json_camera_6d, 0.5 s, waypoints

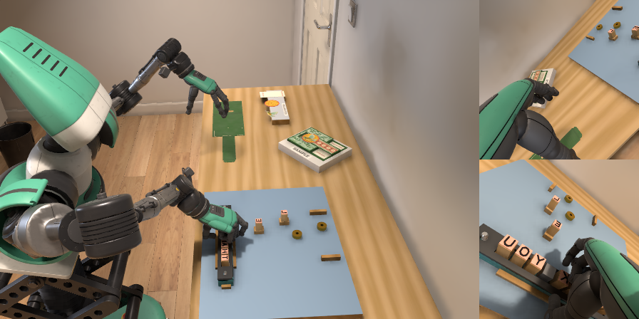R -39 214 1201, 4 79 61, 100 -6 1, 29, tips 16 16 107, 16 78 108, 6 42 71, -10 40 62, -21 39 56. L -106 -150 1407, 4 82 57, -98 -9 20, 96, tips 15 12 123, 21 -106 124, 4 -106 125, -13 -107 122, -28 -104 102. Base. Camera 899, -3 -82 -56
{"right": {"position": [-0.039, 0.214, 1.201], "rotation": [-0.044, -0.609, 0.792, 0.998, -0.061, 0.009], "gripper": 0.029, "thumb": [0.016, 0.016, 0.107], "index": [0.016, 0.078, 0.108], "middle": [0.006, 0.042, 0.071], "ring": [-0.010, 0.040, 0.062], "little": [-0.021, 0.039, 0.056]}, "left": {"position": [-0.106, -0.150, 1.407], "rotation": [-0.212, 0.562, -0.799, -0.976, -0.091, 0.196], "gripper": 0.096, "thumb": [0.015, 0.012, 0.123], "index": [0.021, -0.106, 0.124], "middle": [0.004, -0.106, 0.125], "ring": [-0.013, -0.107, 0.122], "little": [-0.028, -0.104, 0.102]}, "base": [0.000, 0.000, 0.000]}

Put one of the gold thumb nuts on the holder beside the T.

{"right": {"position": [-0.039, 0.175, 1.175], "rotation": [-0.044, -0.609, 0.792, 0.998, -0.058, 0.012], "gripper": 0.030, "thumb": [0.016, 0.016, 0.107], "index": [0.016, 0.079, 0.108], "middle": [0.006, 0.043, 0.075], "ring": [-0.010, 0.040, 0.065], "little": [-0.021, 0.039, 0.059]}, "left": {"position": [-0.106, -0.150, 1.408], "rotation": [-0.213, 0.562, -0.799, -0.976, -0.091, 0.196], "gripper": 0.096, "thumb": [0.015, 0.012, 0.123], "index": [0.021, -0.106, 0.124], "middle": [0.004, -0.106, 0.125], "ring": [-0.013, -0.107, 0.122], "little": [-0.028, -0.104, 0.102]}, "base": [0.000, 0.000, 0.000]}
